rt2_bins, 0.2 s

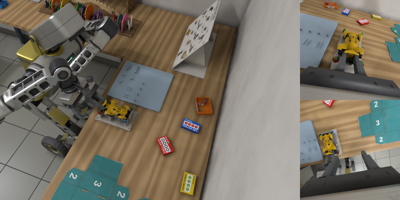R 371 -225 221, 24 2 -97, 8 -100 0, 68. L 365 -95 65, 81 6 -58, 8 -100 0, 23. Base. Camera 784 -617 1034, -20 54 -82, 91 41 5

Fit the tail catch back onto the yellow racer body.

0 128 128 128 128 128 128 97 128 128 128 128 128 128 180 128 128 128
